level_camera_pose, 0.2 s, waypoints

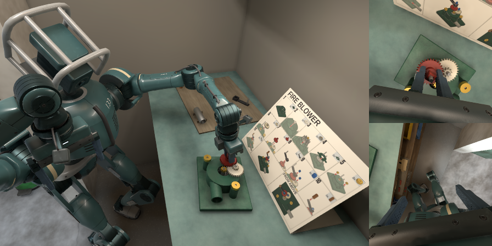R -252 430 319, 0 100 0, -72 0 -69, 110. L 167 625 520, 18 98 5, 34 -1 -94, 23. Base. Camera 733, 0 67 75, 100 -1 0
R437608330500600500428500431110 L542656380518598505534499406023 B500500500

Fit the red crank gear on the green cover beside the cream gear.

R437608330499600500428500430110 L542657380518598505534499406042
